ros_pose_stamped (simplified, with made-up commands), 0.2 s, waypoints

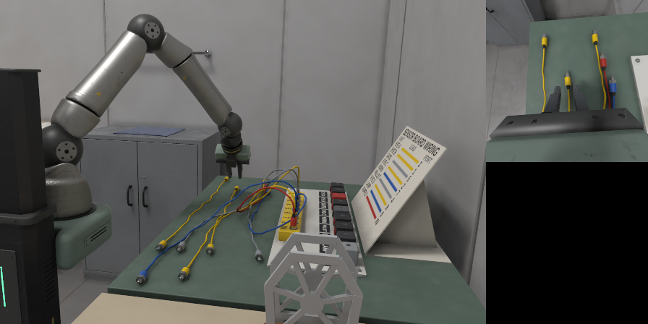R 509 -357 69, 54 1 -84, 3 -100 0, 24. Base. Camera -896 -620 413, 97 16 -21, 17 -98 3
pose: {position: {x: 0.5093, y: -0.3570, z: 0.0691}, orientation: {x: -0.959, y: -0.013, z: -0.284, w: 0.003}}
gripper: {position: 0.0240}
base: {forward: 0.0000, left: 0.0000, turn_left: 0.000}

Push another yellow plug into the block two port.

pose: {position: {x: 0.5147, y: -0.3563, z: 0.0626}, orientation: {x: -0.949, y: -0.012, z: -0.314, w: 0.006}}
base: {forward: 0.0001, left: 0.0000, turn_left: 0.000}
